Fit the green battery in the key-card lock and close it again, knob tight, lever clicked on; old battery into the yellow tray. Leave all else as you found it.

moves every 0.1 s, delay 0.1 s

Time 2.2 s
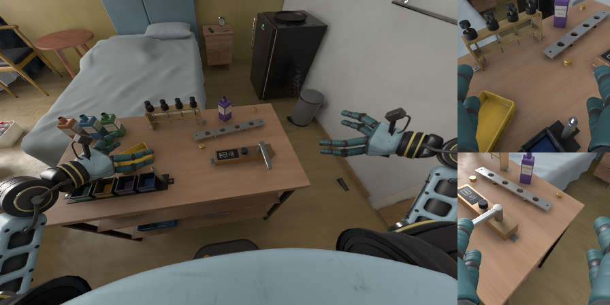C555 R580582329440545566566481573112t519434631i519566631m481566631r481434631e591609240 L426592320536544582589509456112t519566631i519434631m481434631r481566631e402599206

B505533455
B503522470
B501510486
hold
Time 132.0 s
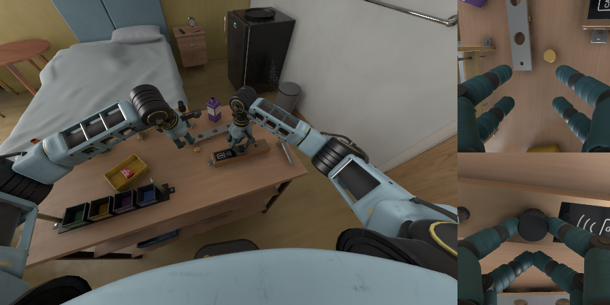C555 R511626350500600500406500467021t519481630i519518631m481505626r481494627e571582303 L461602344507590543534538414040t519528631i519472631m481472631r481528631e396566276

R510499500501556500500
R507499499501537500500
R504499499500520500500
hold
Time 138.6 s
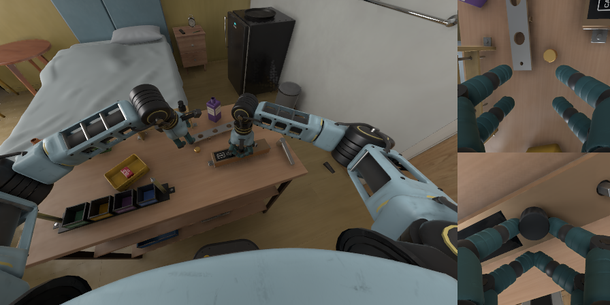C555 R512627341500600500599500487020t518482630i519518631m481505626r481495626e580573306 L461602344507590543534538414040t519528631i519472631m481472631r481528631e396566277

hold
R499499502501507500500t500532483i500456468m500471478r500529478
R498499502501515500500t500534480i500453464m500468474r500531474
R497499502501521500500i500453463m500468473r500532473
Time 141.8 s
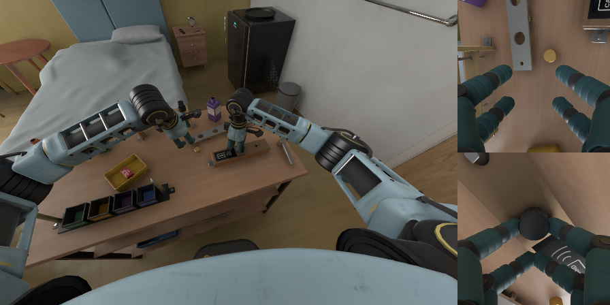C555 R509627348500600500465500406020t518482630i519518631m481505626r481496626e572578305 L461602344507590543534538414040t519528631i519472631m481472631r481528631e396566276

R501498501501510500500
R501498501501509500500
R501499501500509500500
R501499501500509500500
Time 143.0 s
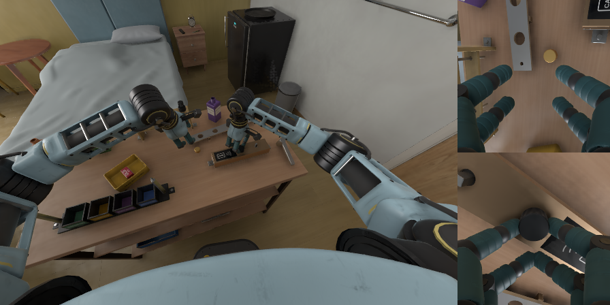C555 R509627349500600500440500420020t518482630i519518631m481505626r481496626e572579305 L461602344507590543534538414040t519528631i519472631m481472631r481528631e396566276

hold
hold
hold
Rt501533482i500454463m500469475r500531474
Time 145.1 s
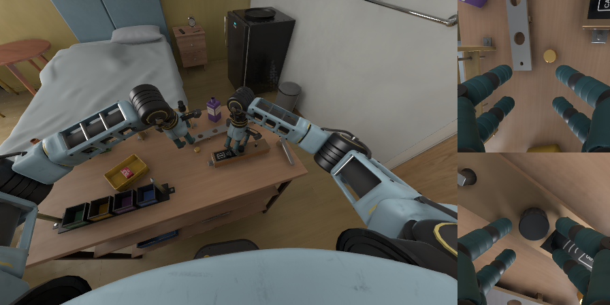C555 R509626349500600500442500419041t519472631i519529631m481528631r481473631e572579305 L461602344507590543534538414040t519528631i519472631m481472631r481528631e396566276

R506474499500483498500
R516476500500469495500
R527483501500456493500
R537490502500446492500
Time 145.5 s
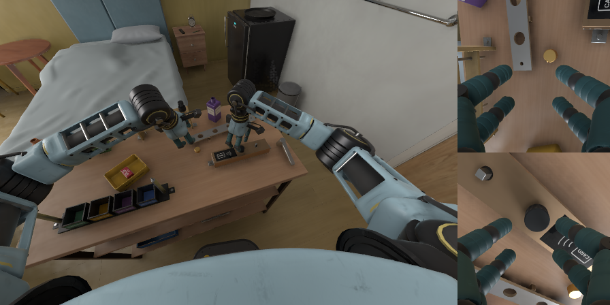C555 R511619349502600500454501411041t519472631i519529631m481528631r481473631e573576306 L461602344507590543534538414040t519528631i519472631m481472631r481528631e396566276

R544495503500441491500
R547498503501439491500
R549499502502438491500
R549500501504438491500
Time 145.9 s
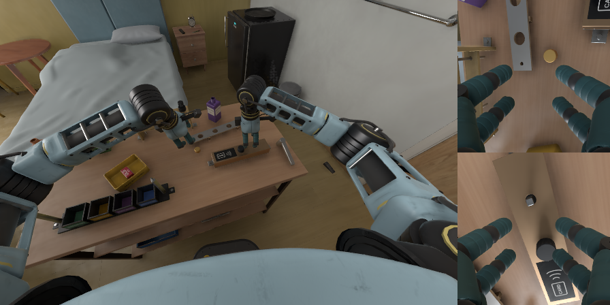C555 R523617350509599504510503401041t519472631i519529631m481528631r481472631e581571306 L461602344507590543534538414040t519528631i519472631m481472631r481528631e396566276

R549499501505438491500
R549499502507438492500
R548499501508438493500
R548500501509438494500
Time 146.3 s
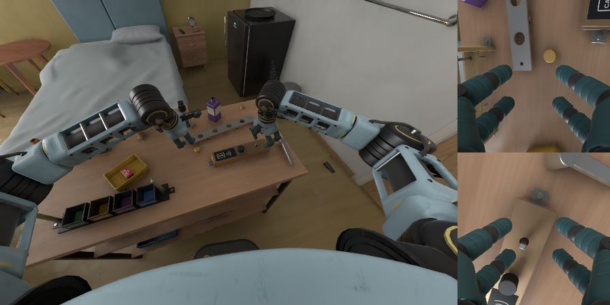C555 R538617351512598517569504428041t519472631i519529631m481528631r481472631e595567300 L461602344507590543534538414040t519528631i519472631m481472631r481528631e396566276

R548500501510438495500
R545500501510441495500
R540501501510445496500
R532502501508454497500
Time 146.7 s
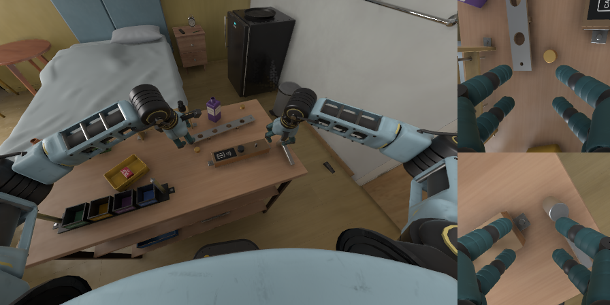C555 R552617353501595531599504485041t519472631i519528631m481528631r481472631e611562287 L461602344507590543534538414040t519528631i519472631m481472631r481528631e396566276

R522502501506465498500
R514502500504477498500
hold
hold
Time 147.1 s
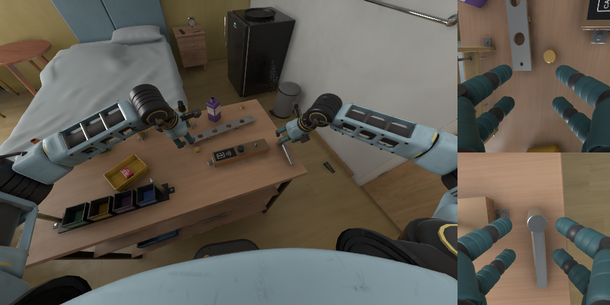C555 R560618353489593536596501527041t519472631i519528631m481528631r481472631e618558278 L461602344507590543533538414040t519528631i519472631m481472631r481528631e395566277

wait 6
R499499499
hold
hold
R499507500
R499515500
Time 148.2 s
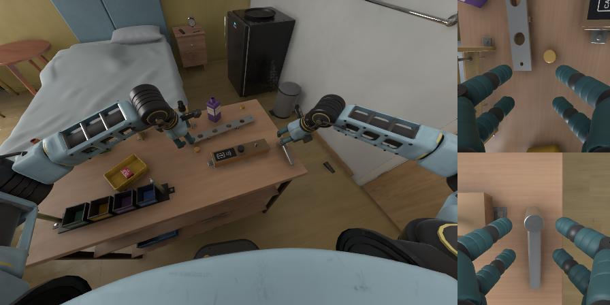C555 R560618353488593536595500531041t519472631i519528631m481528631r481472631e618558277 L461602344507590543534538414040t519528631i519472631m481472631r481528631e396566277

R499522500500499500500
R499525500
R499524500
R500522499
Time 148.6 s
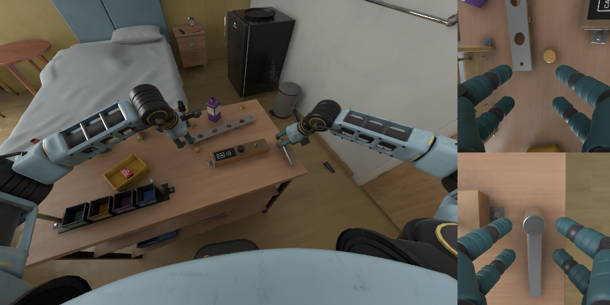C555 R560624354488593536595500532041t519472631i519528631m481528631r481472631e617560278 L461602344507590543534538414040t519528631i519472631m481472631r481528631e396566277

R500515499
hold
hold
hold
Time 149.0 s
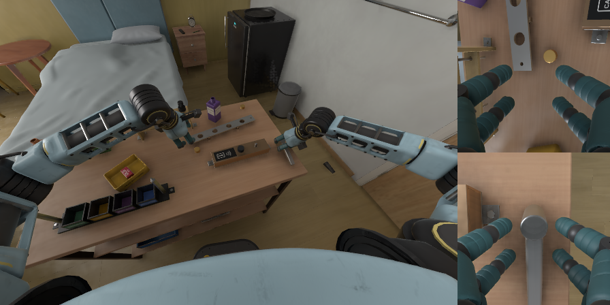C555 R560629354488593536595500532041t519472631i519528631m481528631r481472631e617561278 L461602344507590543534538414040t519528631i519472631m481472631r481528631e396566277

hold
Rt500504500i500495500m500495500r500505500
hold
Rt500504500i500495500m500495500r500505500
Rt500504500i500495500m500495500r500505500
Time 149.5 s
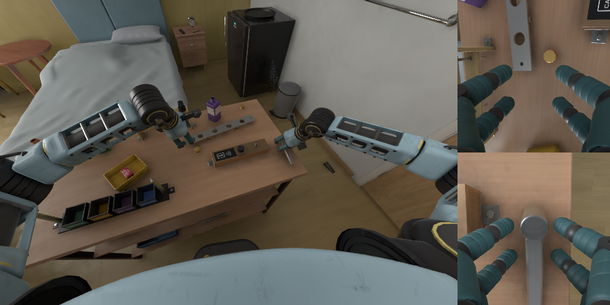C555 R560630354488593536595500532035t519475631i519526631m481525631r481475631e617561278 L461602344507590543534538414040t519528631i519472631m481472631r481528631e396566277

Rt500504500i500495500m500495500r500505500
Rt500504500i500495500m500495500r500505500
Rt500504500i500495500m500495500r500505500
Rt500504500i500495500m500495500r500505500
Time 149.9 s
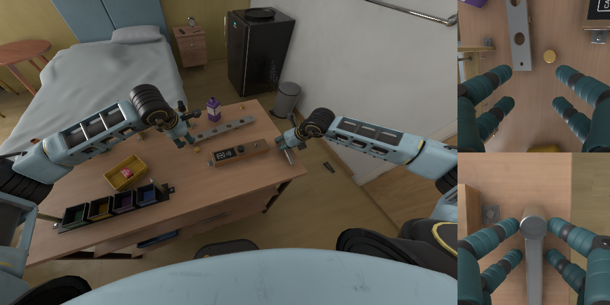C555 R560630354488593536595500532025t519479631i519520631m481520631r481481631e617561278 L461602344507590543534538414040t519528631i519472631m481472631r481528631e396566277

Rt500499500i500501500m500495500r500505500
Rm500495500r500505500
Rt500507498i500488496m500490496r500510496
Rt500521491i500467484m500471484r500530483
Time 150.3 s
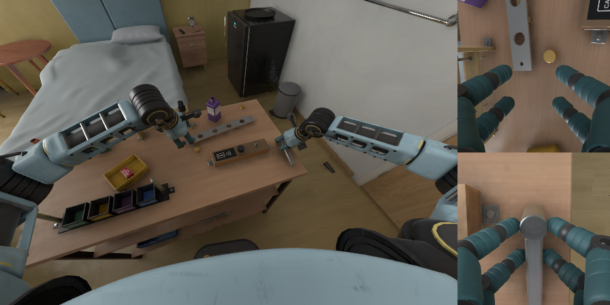C555 R560630354488593536595500532025t519479631i519521632m481516632r481485632e617561278 L461602344507590543534538414040t519528631i519472631m481472631r481528631e396566277

Rt500532483i500454468m500457467r500543466
Rt500534479i500452462m500454461r500546460
R499498499t500533480r500545461
R499491499r500544462
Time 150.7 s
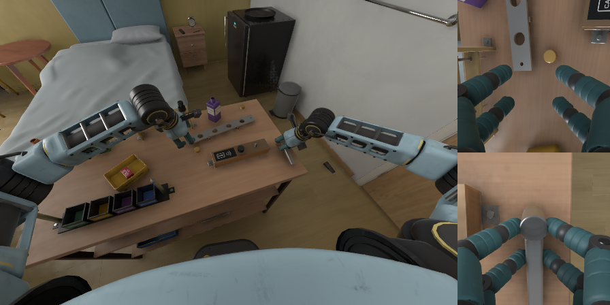C555 R560630354488593536595500532019t519483630i519518631m481514631r481487630e617561278 L461602344507590543534538414040t519528631i519472631m481472631r481528631e396566276

R499483499t500532481i500452461
R500478499
R499477498
R500482498
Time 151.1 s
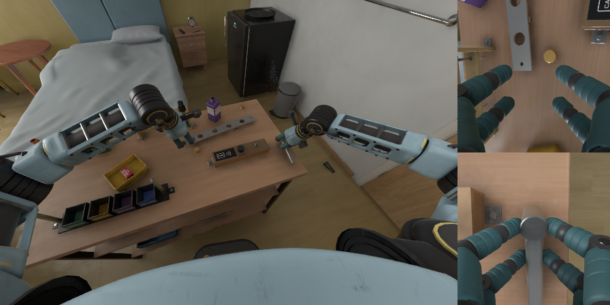C555 R560626354488593536595500532018t519483629i519518631m481514631r481487630e617561278 L461602344507590543534538414040t519528631i519472631m481472631r481528631e395566276

hold
hold
hold
hold
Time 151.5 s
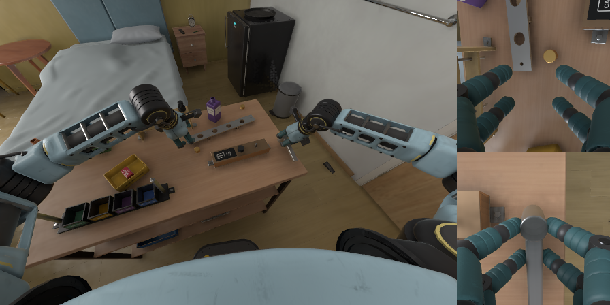C555 R560622354488593536595500532018t519483629i519518631m481514631r481487630e618559277 L461602344507590543534538414040t519528631i519472631m481472631r481528631e395566277

R492496498499500500500
R484493496496500499500
R470488493493501497500
R458484491489501495500
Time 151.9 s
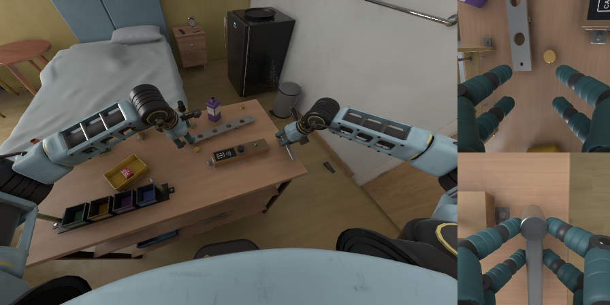C555 R558621353488593534595500532018t519483629i519518631m481514631r481487630e617560279 L461602344507590543533538414040t519528631i519472631m481472631r481528631e395566277

R446480489486501494500
R440478488484501494500e457505549
R442478488485501494500
R449481488487501494500
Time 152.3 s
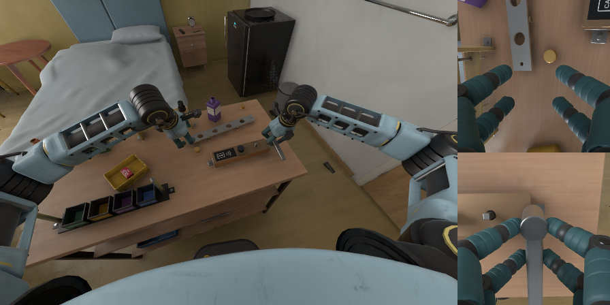C555 R543616350494598520595499531018t519483629i519518631m481514631r481487630e608563290 L461602344507590543534538414040t519528631i519472631m481472631r481528631e396566276

R463489491490500496500
R476497493
R488502496497500499500
hold
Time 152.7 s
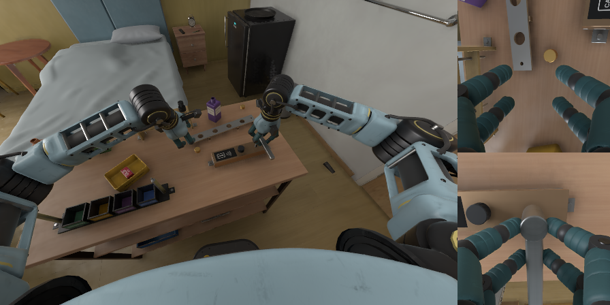C555 R532613347499599510595498531018t519483629i519518631m481514631r481487630e597563300 L461602344507590543534538414040t519528631i519472631m481472631r481528631e396566276

hold
hold
hold
R500503499
R500507498
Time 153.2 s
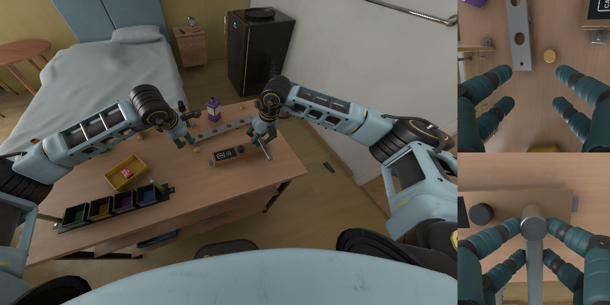C555 R531614347499600510595498531018t519483629i519518631m481514631r481487630e596563301 L461602344507590543534538414040t519528631i519472631m481472631r481528631e396566276

R500510498499500499500
R500510499
R500510499
R500510499500500500500
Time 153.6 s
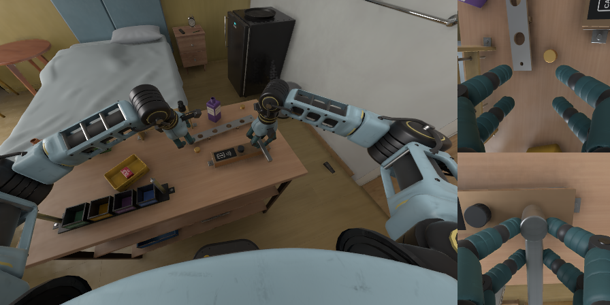C555 R531617347499600509595498531018t519483629i519518631m481514631r481487630e596564301 L461602344507590543534538414040t519528631i519472631m481472631r481528631e396566276

hold
hold
Rt499532482i501452460r501544463
hold
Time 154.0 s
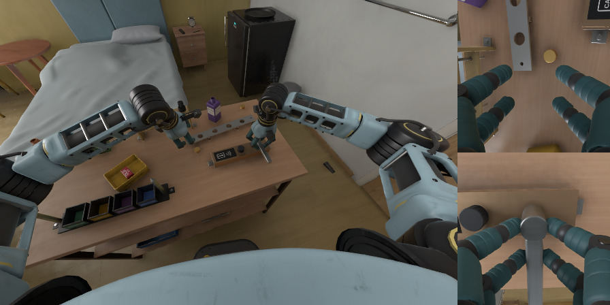C555 R531619347499600509595498531018t519483629i519518631m481514631r481487630e596565300 L461602344507590543534538414040t519528631i519472631m481472631r481528631e396566276

hold
R499502499499500500500
R499505500
R499507500498500499500
R499510500497500499500
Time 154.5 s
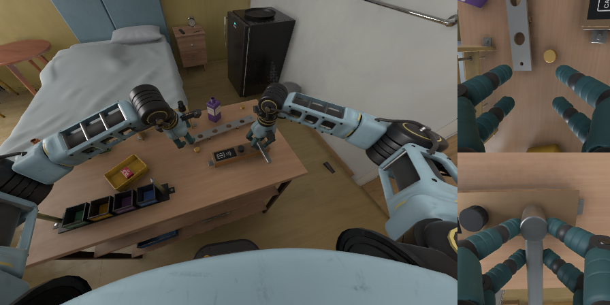C555 R531619347499600509595498531018t519483629i519517631m481514631r481487630e595565301 L461602344507590543534539414040t519528631i519472631m481472631r481528631e396566277

R499512501496500499500
R500514501496500499500
R500515501t500532481i500453462r500544462
hold
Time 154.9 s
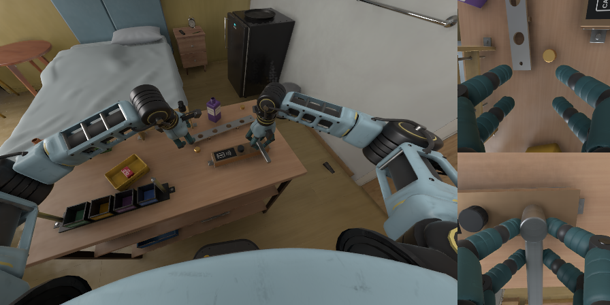C555 R531620349500600507595498530018t519483629i519517630m481514631r481487630e594565303 L461602345507590543533539414040t519528631i519472631m481472631r481528631e396567278

hold
hold
R500509500499500500500
R500505499500500500500
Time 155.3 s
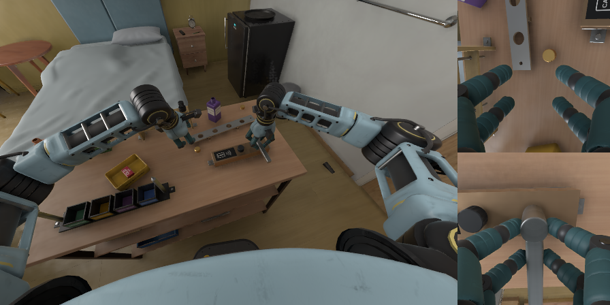C555 R531620349501600507595498531018t519483629i519518630m481514631r481487630e594566303 L461602345507590543534539414040t519528631i519472631m481472631r481528631e396567278

R500501498502500501500
R500498498502500501500
R500497498502500501500
R500497498
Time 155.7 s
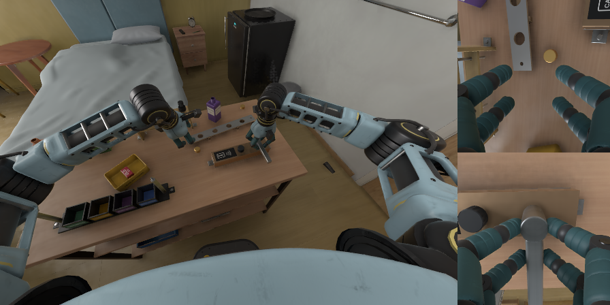C555 R531619347500600508595497531018t519483629i519518631m481514631r481487630e595565301 L461602345507590543534538414040t519528631i519472631m481472631r481528631e396567277

hold
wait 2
Rt500518493i500471486m500473485r500527485
Rt500501500i500501500m500501500r500501500
Rt500498500i500502500m500502500r500498500
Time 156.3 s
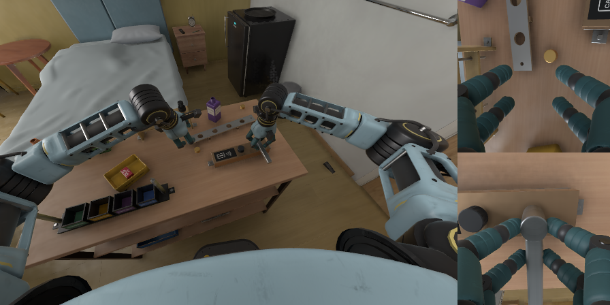C555 R531619347500600509595498530019t519483630i519518631m481515631r481487630e595565300 L461602344507590543534538414040t519528631i519472631m481472631r481528631e396566276

Rt500496500i500504500m500504500r500496500
Rt500489500i500509499m500513499r500486499
Rt500486501i500512500m500516500r500483500
Rt500491501i500509500m500512500r500487500
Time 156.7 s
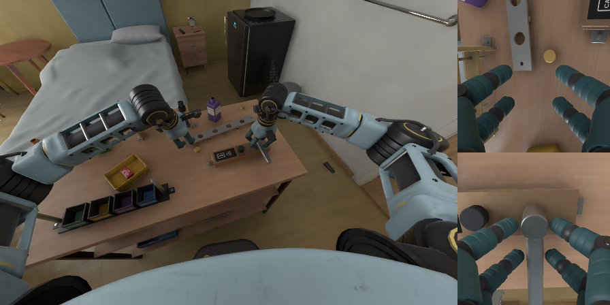C555 R531619347499600509595498531034t519475630i519525631m481523631r481479631e596565300 L461602344507590543534538414040t519528631i519472631m481472631r481528631e396566276

Ri500504500m500505500
hold
hold
R500496499
R500490499
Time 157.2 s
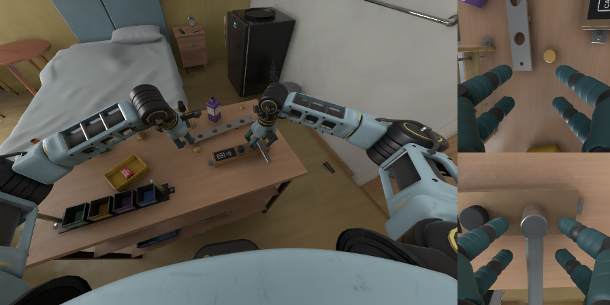C555 R531619347499600509595498531046t519469631i519531631m481531631r481469631e595565300 L461602344507590543534538414040t519528631i519472631m481472631r481528631e396566276

R503481498501500500500
R507473495503500501500
R516467490507500501500
R527464484511500502500
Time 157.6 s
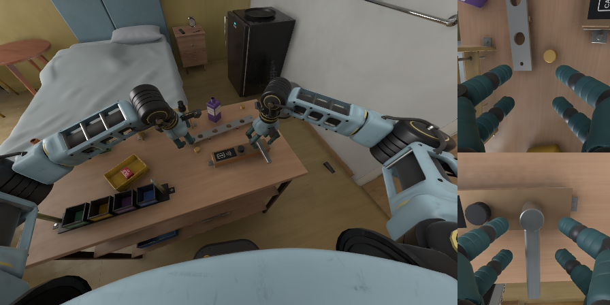C555 R532613346499599511595498531046t519469631i519531631m481531631r481469631e597563300 L461602344507590543534538414040t519528631i519472631m481472631r481528631e396566276

R534463481513500502500
R536465480514500502500
R531471482512500501500
R524478486510500501500
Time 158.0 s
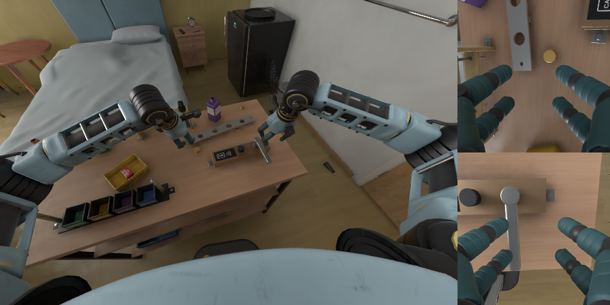C555 R541602342497597524595496530046t519469631i519531631m481531631r481469631e607559292 L461602344507590543534538414040t519528631i519472631m481472631r481528631e395566276

R516486490
hold
hold
hold
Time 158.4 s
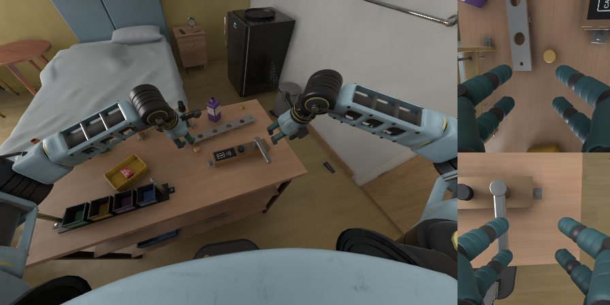C555 R546598339496595531595494530046t519469631i519531631m481531631r481469631e614555284 L461602344507590543534538414040t519528631i519472631m481472631r481528631e396566277

hold
hold
R500499499
hold
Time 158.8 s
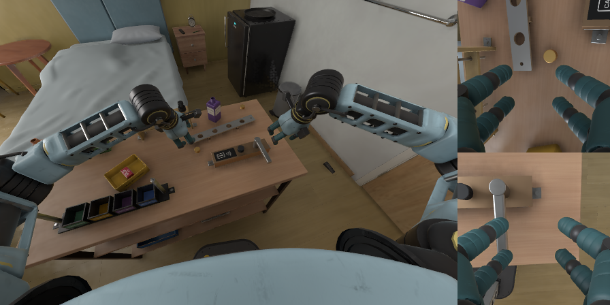C555 R547598339496595531595494530046t519469631i519531631m481531631r481469631e614555284 L461602344507590543534538414040t519528631i519472631m481472631r481528631e396566277

hold
hold
hold
hold
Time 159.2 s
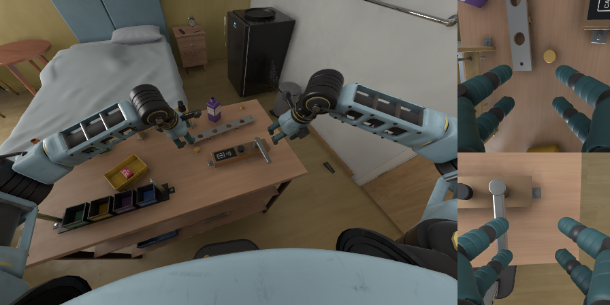C555 R547598339496595531595494530046t519469631i519531631m481531631r481469631e614555284 L461602344507590543534538414040t519528631i519472631m481472631r481528631e396566277

done
